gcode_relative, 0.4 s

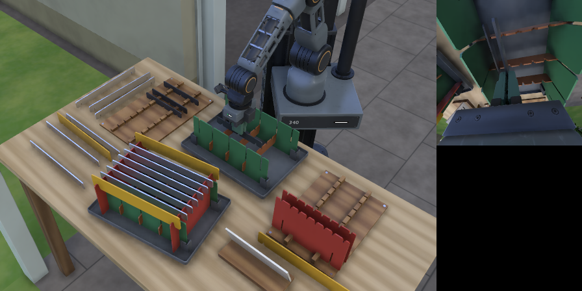R 363 -260 933, -1 0 -100, -75 66 1, 3. Base. Camera 1446 -340 1952, -70 1 -71, 1 100 0

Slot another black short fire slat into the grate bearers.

G91 G1 X0.0 Y0.7 Z-7.0 A0.0 B0.0 C0.0 S0.0
